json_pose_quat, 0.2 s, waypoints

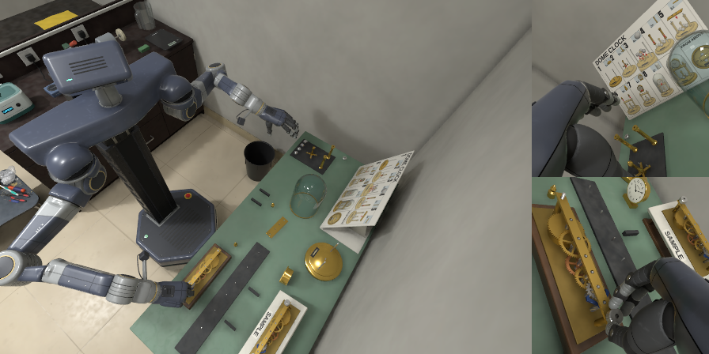R 505 -276 90, 0 0 -100, 76 64 0, 13, tips 14 34 124, 23 61 125, 5 61 124, -10 41 59, -21 39 53. L 438 418 258, 35 20 -91, -89 -21 -39, 96, tips 15 12 123, 21 -106 124, 4 -106 125, -13 -107 122, -28 -104 102. Base. Camera 780 -259 1108, -27 46 -85, 81 59 7
{"right": {"position": [0.505, -0.276, 0.090], "rotation": [0.001, -0.422, -0.907, 0.001], "gripper": 0.013, "thumb": [0.014, 0.034, 0.124], "index": [0.023, 0.061, 0.125], "middle": [0.005, 0.061, 0.124], "ring": [-0.010, 0.041, 0.059], "little": [-0.021, 0.039, 0.053]}, "left": {"position": [0.438, 0.418, 0.258], "rotation": [0.192, -0.775, 0.597, -0.079], "gripper": 0.096, "thumb": [0.015, 0.012, 0.123], "index": [0.021, -0.106, 0.124], "middle": [0.004, -0.106, 0.125], "ring": [-0.013, -0.107, 0.122], "little": [-0.028, -0.104, 0.102]}, "base": [0.000, 0.000, 0.000]}

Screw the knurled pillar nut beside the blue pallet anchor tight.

{"right": {"position": [0.506, -0.275, 0.090], "rotation": [0.001, -0.558, -0.830, 0.002], "gripper": 0.000, "thumb": [0.017, 0.046, 0.120], "index": [0.022, 0.055, 0.123], "middle": [0.005, 0.057, 0.122], "ring": [-0.010, 0.042, 0.057], "little": [-0.021, 0.040, 0.052]}}
